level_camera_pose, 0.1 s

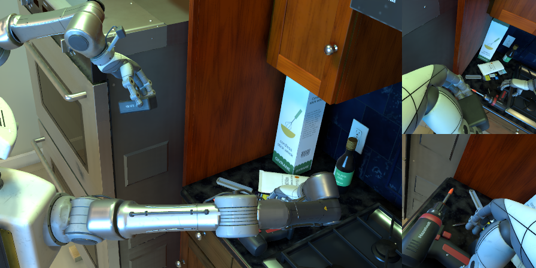R 301 1111 1119, -11 99 -5, -43 0 90, 69, tips 12 8 134, 25 94 136, 7 94 136, -11 94 131. L -113 696 1114, 50 72 -47, -27 -39 -88, 52, tips 13 -17 134, 25 -85 135, 7 -86 135, -11 -86 131. Camera 1214, 3 58 81, 100 -5 0
R575778530489599495457500590069t500500500i500500500m500500500r500500500 L472674529550572453473461412052t500500500i500500500m500500500r500500500

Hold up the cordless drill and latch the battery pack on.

R575778530489599495456500590070i500499500m500499500r500499500 L472674529550573453473461412037t501463490i499522495m500512497r500506499
